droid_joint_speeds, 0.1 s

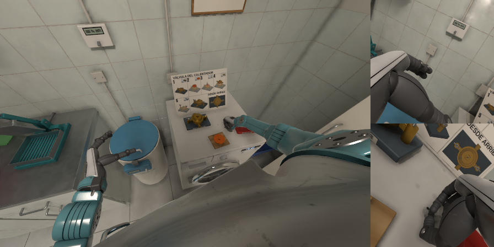R joints 22 43 -35 38 84 -16 -26, 438 -537 0, 3 -1 -100, 98 -19 3, 2, tips 18 34 106, 18 57 109, 6 45 63. L joints -17 14 -23 136 -13 -36 90, 388 79 334, 54 -77 -33, -84 -54 -12, 96, tips 15 12 123, 21 -106 124, 4 -106 125. Torso joints 524. Base. Camera 86 -33 724, 56 -27 -78, -44 -90 0

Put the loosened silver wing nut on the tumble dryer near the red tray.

[0.05, -0.06, 0.05, -0.11, 0.09, -0.03, -0.18, 1.00, 0.000, 0.000, 0.000, 0.000, 0.000, 0.000, 0.000, 0.000, 0.000, 0.02, 0.00, 0.00, -0.01, 0.01, 0.00, 0.00, 0.00, 0.000, 0.000, 0.000, 0.000, 0.000, 0.000, 0.000, 0.000, 0.000, 0.000, 0.000, 0.000, 0.00]
